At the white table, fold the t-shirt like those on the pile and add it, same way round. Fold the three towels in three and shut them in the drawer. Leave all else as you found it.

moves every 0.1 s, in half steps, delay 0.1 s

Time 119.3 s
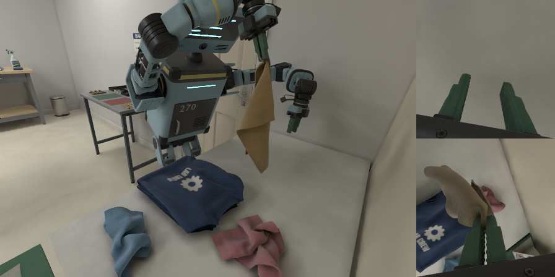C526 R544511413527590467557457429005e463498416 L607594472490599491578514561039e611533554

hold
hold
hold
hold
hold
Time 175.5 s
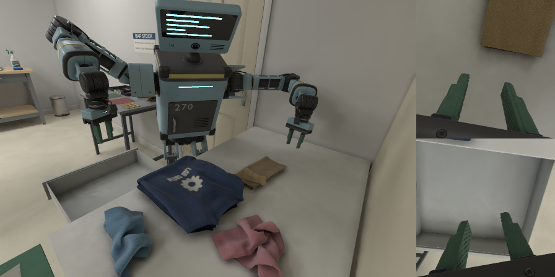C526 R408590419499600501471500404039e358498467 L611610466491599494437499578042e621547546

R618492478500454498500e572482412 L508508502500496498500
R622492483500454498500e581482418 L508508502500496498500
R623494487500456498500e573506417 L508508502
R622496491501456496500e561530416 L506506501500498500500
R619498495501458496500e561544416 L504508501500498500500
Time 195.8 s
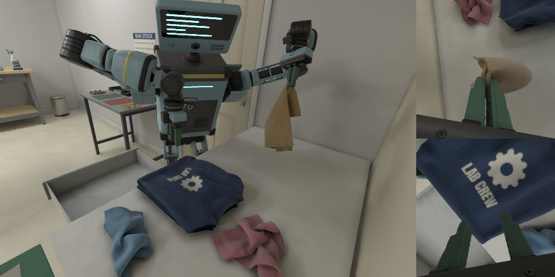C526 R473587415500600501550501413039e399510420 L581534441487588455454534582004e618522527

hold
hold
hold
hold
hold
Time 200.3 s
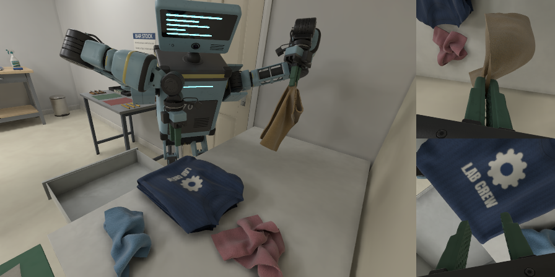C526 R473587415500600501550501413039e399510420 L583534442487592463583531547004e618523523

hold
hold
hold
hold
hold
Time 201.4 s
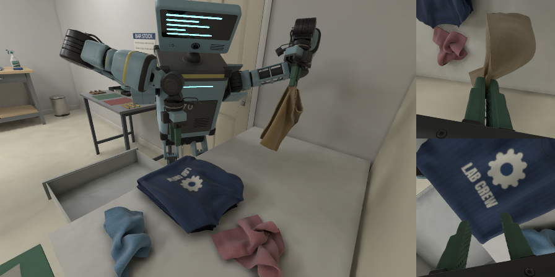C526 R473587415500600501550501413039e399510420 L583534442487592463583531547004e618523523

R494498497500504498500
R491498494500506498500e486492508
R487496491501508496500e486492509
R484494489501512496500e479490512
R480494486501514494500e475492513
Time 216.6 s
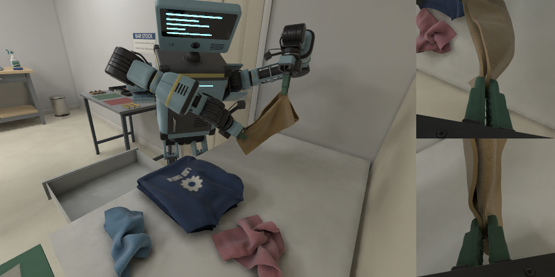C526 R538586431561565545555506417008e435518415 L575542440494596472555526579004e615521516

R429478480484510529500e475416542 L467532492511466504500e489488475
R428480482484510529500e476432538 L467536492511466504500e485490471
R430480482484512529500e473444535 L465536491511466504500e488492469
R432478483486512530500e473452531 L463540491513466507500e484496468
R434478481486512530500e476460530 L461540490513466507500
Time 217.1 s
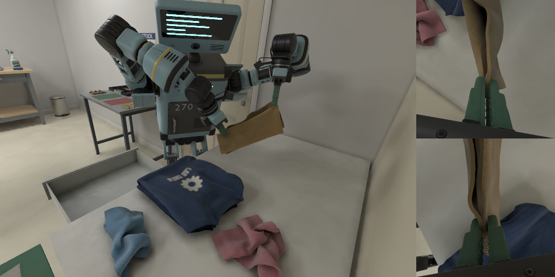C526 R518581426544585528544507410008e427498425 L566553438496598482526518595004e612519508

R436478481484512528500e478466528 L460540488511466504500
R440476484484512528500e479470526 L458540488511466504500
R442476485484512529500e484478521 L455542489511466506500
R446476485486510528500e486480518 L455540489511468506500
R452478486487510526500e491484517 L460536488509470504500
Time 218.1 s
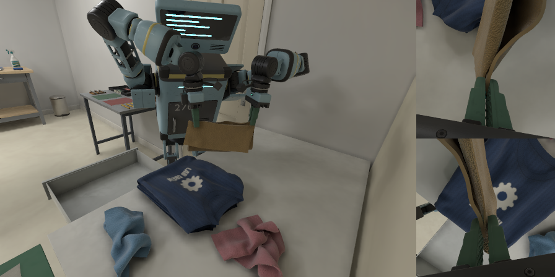C526 R492571418507600502525500403008e419487435 L546571433493600499475500597004e603519490

hold
R500500500
hold
hold
hold
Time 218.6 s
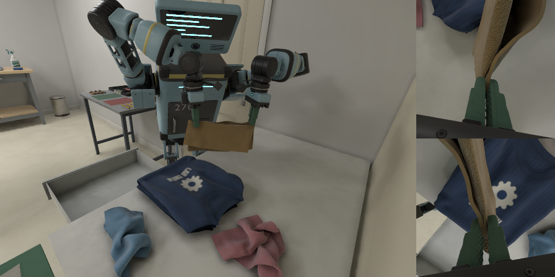C526 R492571418506600502525500403008e419487436 L546571433493600498475500597004e603519490

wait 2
R502510500 L500510500500498498500
R504518501500500498500e499516484 L498518498
R504516501e497516485 L498516498
R500506498e499506494
R500500500500500500500
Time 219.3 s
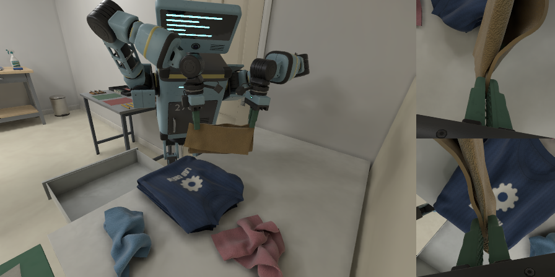C526 R492574419507600502525500403008e419489433 L546574432493600498474500597004e603520489

hold
hold
hold
hold
B500499496
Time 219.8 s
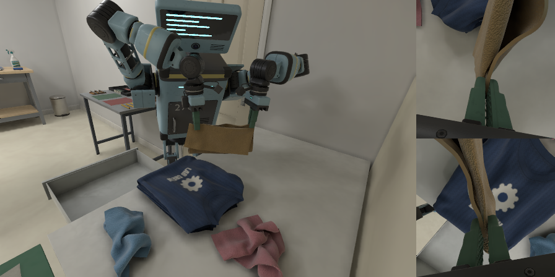C526 R492574419507600502525500403008e419489433 L546574432493600498474500597004e603520489

B500497488
B501495478
B501493468
B501491458
R498500500 B501488450
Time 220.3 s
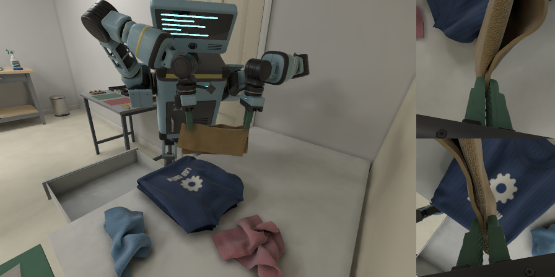C526 R484574417507600502519500402008e412489436 L538573427493600499480500598004e599520481

B501486442
B502485436
B502484430
B501483426
B501483422
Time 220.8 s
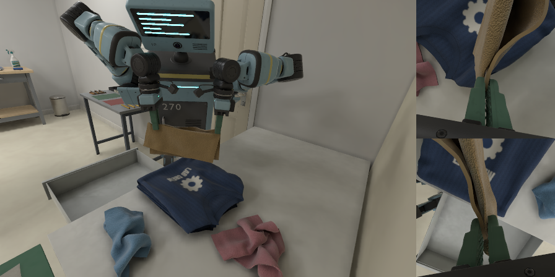C526 R453574415508600500497500400008e386489449 L508573413493600500502500600004e578520451

B501482420
B502481419
B502482420
B501483422
B501483425
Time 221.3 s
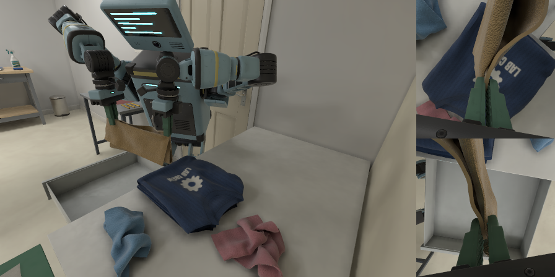C526 R411574423507600498468500405008e358489476 L463573405494600502532500595004e542520420

B501484430
B501485436
B502487443
B502489450
B501490458
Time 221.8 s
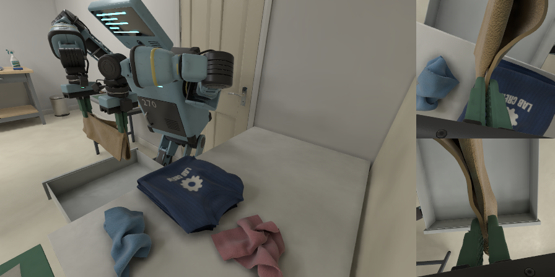C526 R379574439506600496445500417008e341489504 L425573409495600504555500584004e506520404

B501492468
B501495478
B500498487
hold
hold
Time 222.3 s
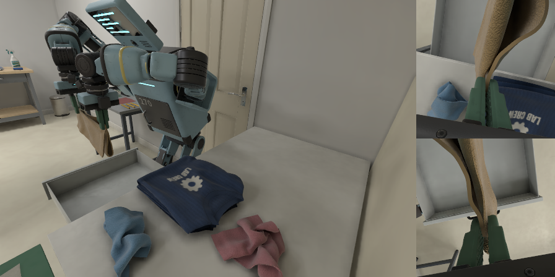C526 R367574449506600495436500423008e337489517 L409573413495600504564500577004e489520400

hold
hold
hold
hold
hold
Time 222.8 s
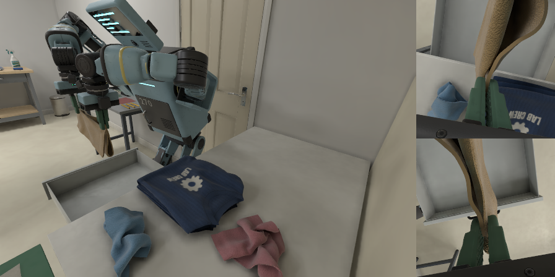C526 R367574449506600495436500423008e337489517 L410573413495600504564500577004e489520400

R501514504e489510497 L501512504
R503528509501500501500e478524494 L503528509499500499500
R501544513e471534489 L504544513497502497500
R501554516501502501500e465542486 L504554516496502496500
R504560516501502501500e465548484 L502560517496502496500
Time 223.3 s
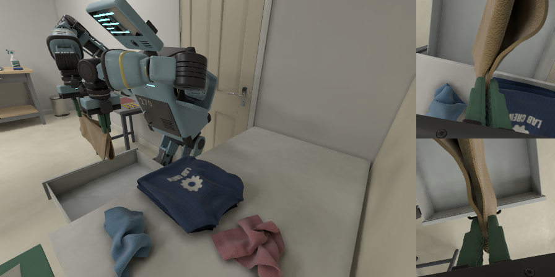C526 R368579451505600496436500423008e333493516 L410579415496600503564500577004e488521399

R504566516503502503500e465558478 L504568516496500496500
R504570516e467560479 L505570514497500497500
R503568511e478550480 L504566513499502499500
R503570509501500501500 L504570510500502497500
R500570506 L503570506499500499500
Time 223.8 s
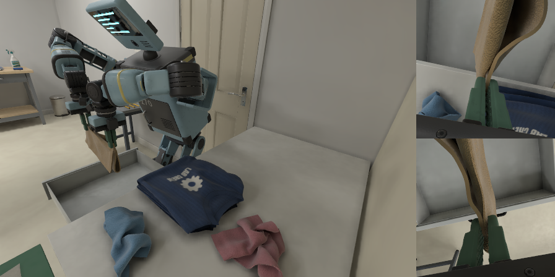C526 R369597455504600497435500424008e324507510 L411597419499600501565500576004e484528397

R500570503 L501570501
R500570500 L500570500
R500570500 L500570500e486530497
R500570500e491552479 L500570500
R499570499e488560481 L501568501e492518497
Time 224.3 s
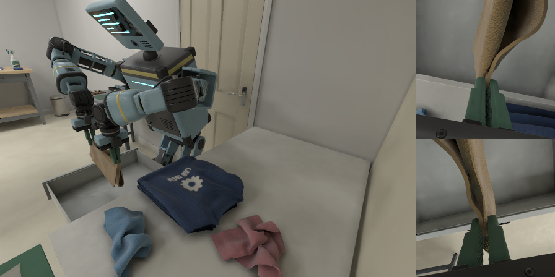C526 R369616455503600498436501424008e324517503 L411616420500600500564500577004e481537396

R497570500e486566485 L501570499e487538498
R494566494e488568490 L496566493
R488566487e492566488 L490566487
R477554473497502503500e492562494 L477554473497502500500
R467546462497500503500e492556500 L470548462496502501500
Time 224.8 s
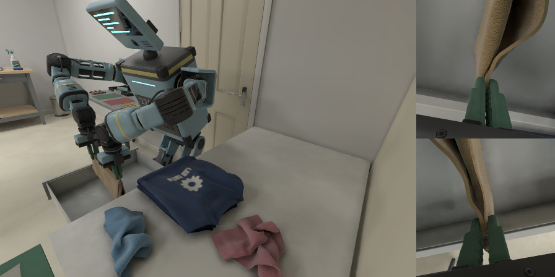C526 R368634454503600498436500424008e321534499 L410634418500600500564500577004e476547396

R459534454494500503500 L460534452494500506500
R457532452494500506500 L459532451494500506500
R460536452494500506500 L460536452496500504500
R460536452494500506500 L460536452494500506500
R460540455494502503500 L463540455494500506500
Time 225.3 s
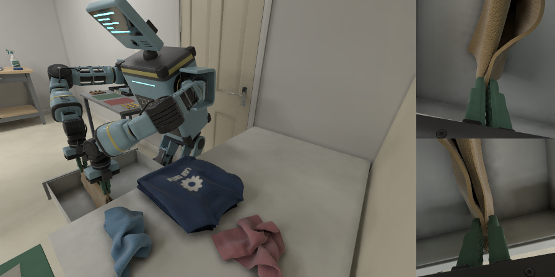C526 R358645442500600494436495423008e321546497 L400645406497600497565504576004e469554397

R462542457494502503500 L464542457494500506500
R464544457494500506500 L464544457493500504500
R466544458494500506500 L466546458493502504500
R468544461494500506500 L468546461494502506500
R471542467494500506500 L470542465494500506500
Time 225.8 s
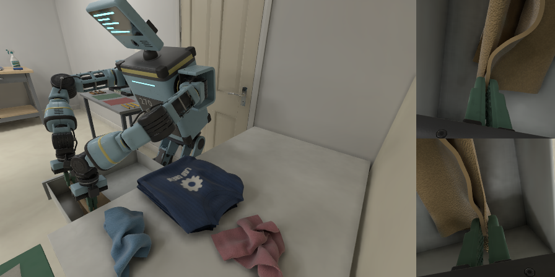C526 R348657430496599490436490424008e325557493 L390657394493599492564511576004e460564401

R477534473 L477534473
R484526480 L484526480
R492514488 L493514490
hold
L500500500
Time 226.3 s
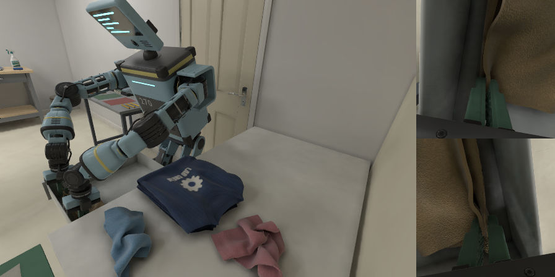C526 R342665424494599488436487424008e330565490 L385665388491599490564514576004e455571405

R499500501
hold
hold
hold
R504488502 L503490500501500499500
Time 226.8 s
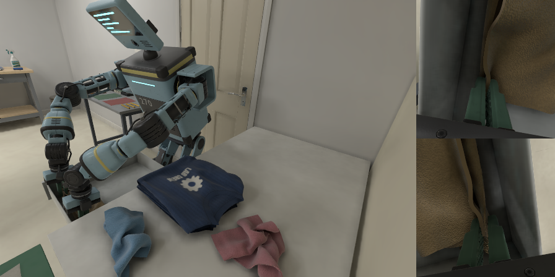C526 R342665424494599488436487424008e330565491 L385665388491599489564514576004e455571405

R506476503501500499500 L507476502503500497500
R508462506503500497500e490468501 L510462504504500496500
R515456510504500496500e489462503 L514456509504500496500
R519450515506500494500 L518450513506500494500
R521450519506500494500 L522450518506500494500
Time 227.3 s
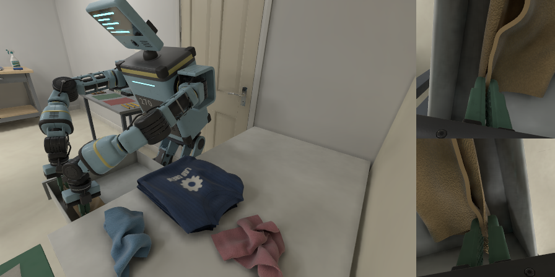C526 R345657425496599490436490424008e328559491 L387657390494600492564510576004e457566403

R522450523506500494500 L525452523506500494500e522460485
R528454529506500494500 L526454528506500494500
R529458533504500496500 L527458532506500494500
R532462536504500496500 L530462538506500494500
R532468539506500497500 L533468540507500496500
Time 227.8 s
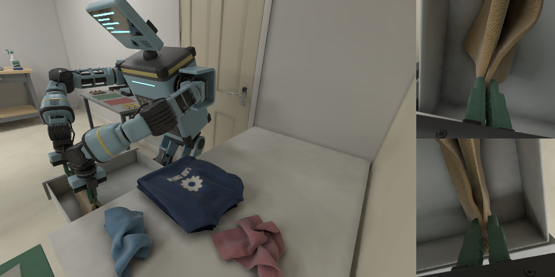C526 R352644433501600494436496423008e323549495 L394644397498600497565503576004e464556399

R534472542506500497500 L533472540506500497500
R536478543504500496500 L534476542504500496500
R536480543504500496500e493478510 L537480545504500496500
R537484545504500496500e496480507 L537484545504500496500
R538486543504500496500e496484507 L537484545504500496500
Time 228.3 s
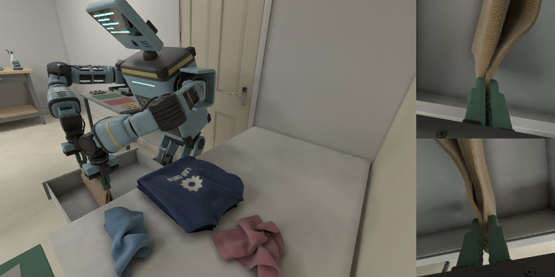C526 R361638445503600498436501423008e320542498 L404638408501600501565498576004e472551396

R540488545504500496500e497488506 L538486546504500496500
R538492546507500496500e498492504 L540492548506500494500
R538496546507500496500e500496503 L538496546506500494500
R540500548507500493500e499498501 L538500546507500493500
R541506549510500490500 L541504549512500492500e511502497
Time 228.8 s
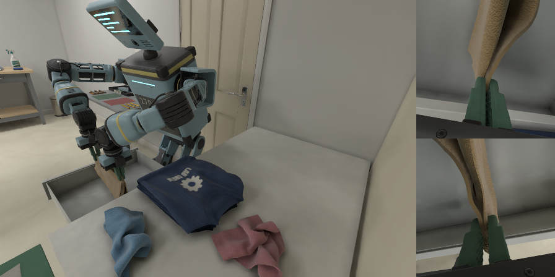C526 R372635457507600503436507424008e320539500 L414635421505600505565493576003e477548395

R536508543513500490500 L537506545513500490500
R518514519514500489500 L515514519513500490500
R496526496515500486500 L494528494513500488500
R478530474512500489500 L478530474512500489500
R470530465507500493500 L473530465509500492500
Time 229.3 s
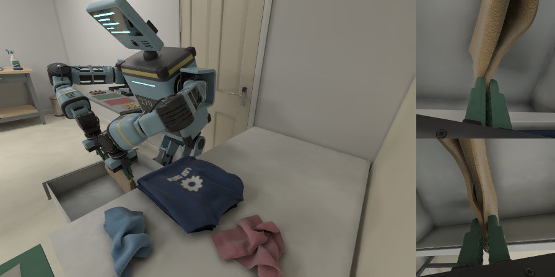C526 R376639462517598514437522425008e319544499 L418639426514598517563478574003e477551395

R468528461506500494500 L468528461504500496500
R467526462504500496500 L467528460503500497500
R466526461 L466528461
R464528459 L467528460
R466528458499500501500 L467528460499500501500
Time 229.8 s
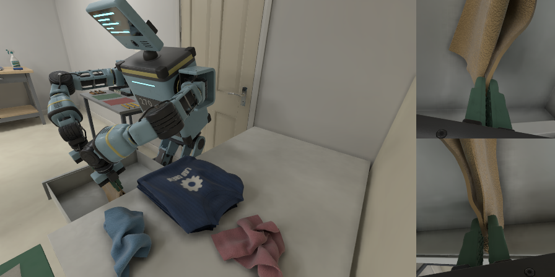C526 R367647452520596518438527426008e321553498 L410647416518596521562472573003e469558398

R467528460497500503500 L466528458496500504500
R466528458494500506500 L466530458493500507500
R464530459491500508500 L466530458490500507500
R464530457484500512500 L463532458486500511500
R462532457481500515500e513504488 L463532455481500515500e481508509
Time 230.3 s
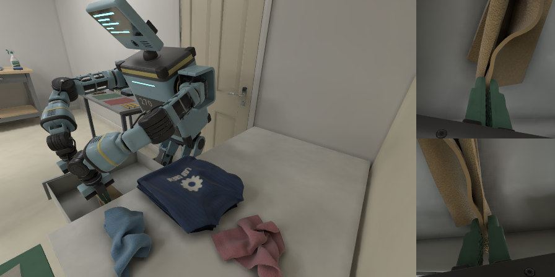C526 R358655440516598513437520425008e325560494 L400655404514598516563479575003e461564401

R463530455478500518500 L463532455478500518500
R463530455478502518500 L463530455478500518500
R464528459480502516500 L466530458481500518500
R466524461484500515500 L468524461484500515500
R473518468488500511500 L474518470487500510500
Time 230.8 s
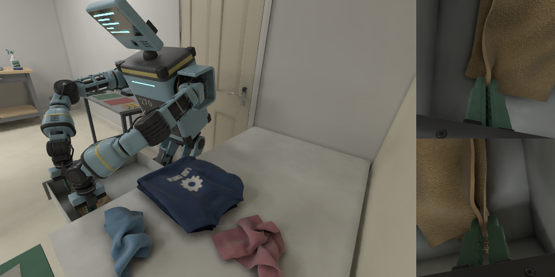C526 R348663429501600495435497424008e328562491 L391663393498600498564502577003e457568403

R481512477493500507500 L481512477491500505500
R489506488 L490506487
R496502496 L496502496
hold
hold
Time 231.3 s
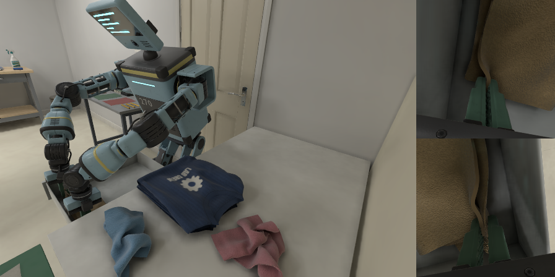C526 R344665424497600491436491424008e331565490 L387665388495600493564508576003e455571405

hold
R500500500500500500537
hold
hold
hold
hold
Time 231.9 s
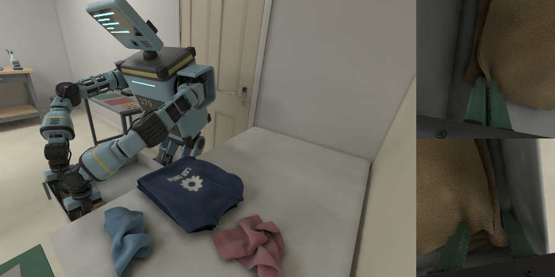C526 R344665424497600491436491424045e331565490 L387665389495600494564508576003e454571405

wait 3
R501498501
R503482503 L500494503
R504462504 L500486503500500503500
R504440507499500499500 L503470506499502501500
R505428511497500494500 L504454510
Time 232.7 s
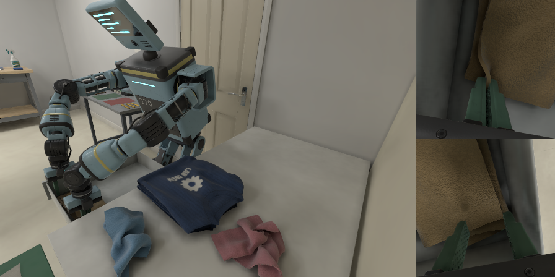C526 R345660425497600491436491424045e329561490 L387663389494600493564509576003e455569405

R502422514495498489500 L505434514497500500500
R502424517492498483500 L505418517496498498500
R505430517489498480500e456462553 L508410517
R508438517488498478500e460472554 L508410520497500497500
R511446517486498477500e463482554 L509412519494500497500
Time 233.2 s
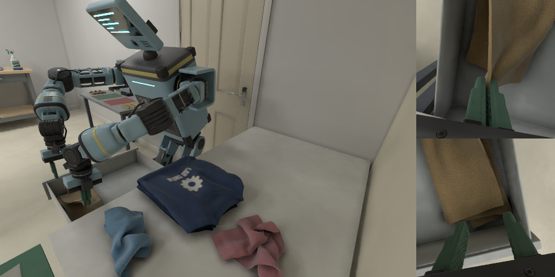C526 R346640429510598483436493424045e318549500 L389643393495599490564511576003e461556400

R512450522487498474500 L511410520e516436493
R514456523487498474500 L512412522496498498500e516438496
R514456523484500474500 L512410522496498498500
R515462522482500475500 L515412522494500500500
R515464522481500474500 L515412522494500500500
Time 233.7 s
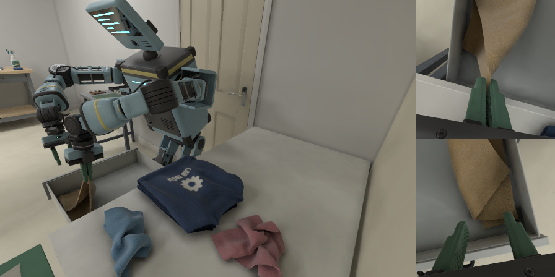C526 R350627435532590470435497424045e309547517 L392619399496599485564514576003e466540398

R515466522482498473500 L514412520494498500500
R512468522482498473500 L512412522494498497500
R511470517481500474500 L511410520493500498500e512444510
R512472516481500474500 L511410517494500500500e515444513
R515474513481500474500 L511408517494500500500e514448515
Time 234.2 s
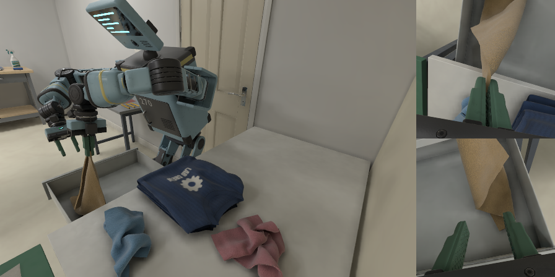C526 R354618440552573456435500424045e304553533 L396595405496598479564518575003e471525400

R515476513479500475500 L509410516493498498500e512450516
R515474510479500475500 L508408514492498500500e511446520
R515478510479500475500 L508412514493498501500
R515480507479500475500 L508416514493500501500
R514482506479500478500 L508422512493500498500
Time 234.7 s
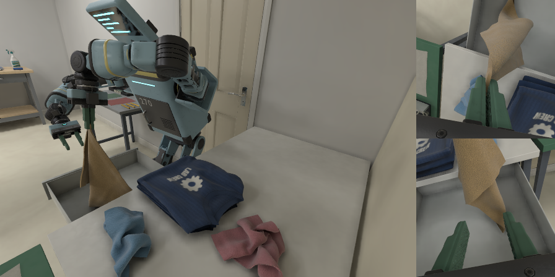C526 R358611443566550444435500424045e303563545 L399570409496596473563523574003e475512404

R513486505482500481500 L505436509494498500500
R507492504489500486500 L503452506
R504496502493500493500 L501474504497500500500
R503498500497500497500 L500492500
hold
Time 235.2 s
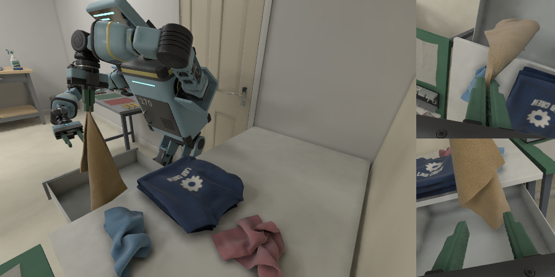C526 R360609444572534439435499424045e305571551 L400557411496595469563526574003e477505408

hold
hold
hold
hold
hold
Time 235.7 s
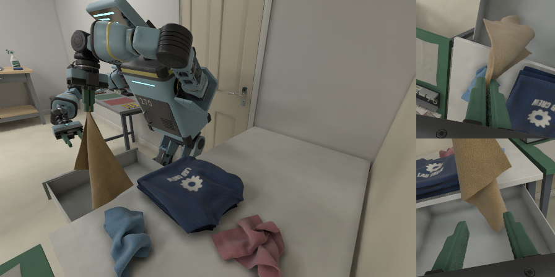C526 R360608444572534439435500424045e305571551 L400558411496595469563526574003e476505408

hold
hold
hold
hold
hold
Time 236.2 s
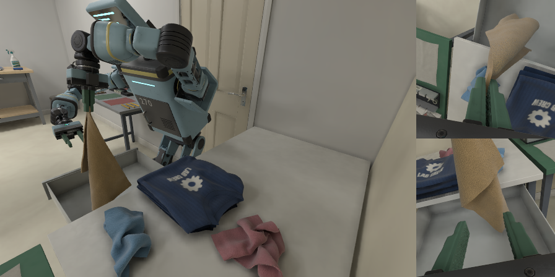C526 R360609444572534439435500424045e305571551 L400558411496595469563526574003e476505408

hold
hold
hold
hold
hold
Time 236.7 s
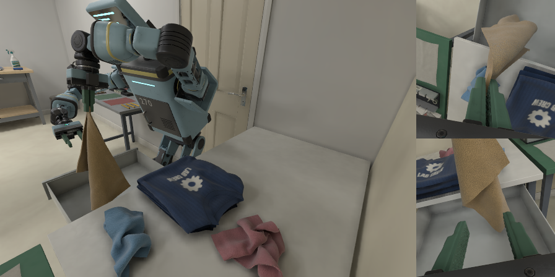C526 R360609444572534439435500424045e305571551 L400558411496595469563526574003e476505408

hold
hold
hold
hold
hold
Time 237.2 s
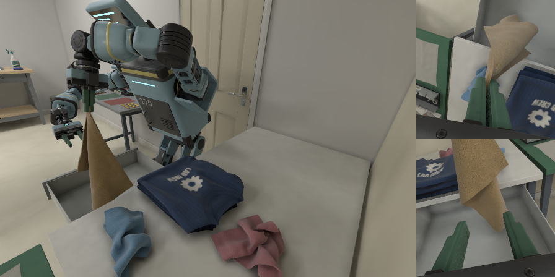C526 R360609444572534439435500424045e305571551 L400558411496595469563526574003e476505408

hold
hold
hold
hold
hold
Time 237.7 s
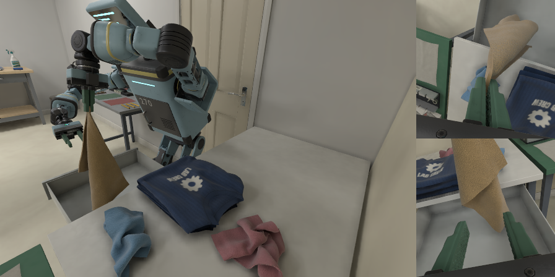C526 R360609444572534439435500424045e305571551 L400558411496595469563526574003e476505408

hold
hold
hold
hold
hold
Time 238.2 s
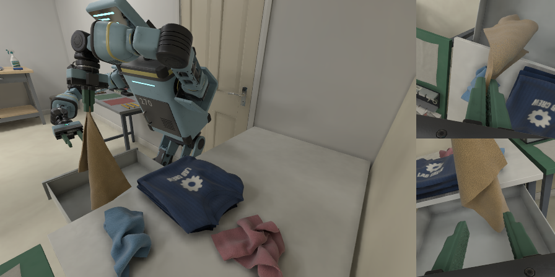C526 R360609444572534439435500424045e305571551 L400558411496595469563526574003e476505408

hold
hold
hold
hold
hold
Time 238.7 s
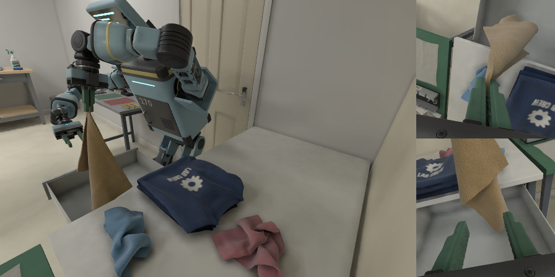C526 R360609444572534439435500424045e305571551 L400558411496595469563526574003e476505408

hold
hold
hold
hold
hold
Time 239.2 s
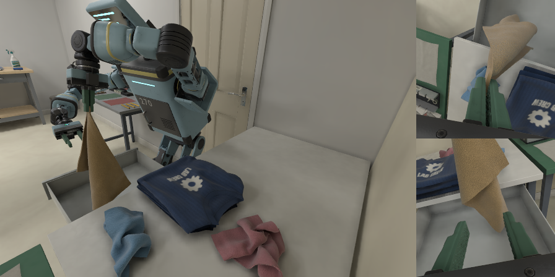C526 R360609444572534439435500424045e305571551 L400558411496595469563526574003e476505408

hold
R500500500500498500500 L500498503499506499500
R501500501499498499497 L498498507500512497500
R504500502499496499500 L497496508500518494500
R504500502499496499500 L497496511500524494500
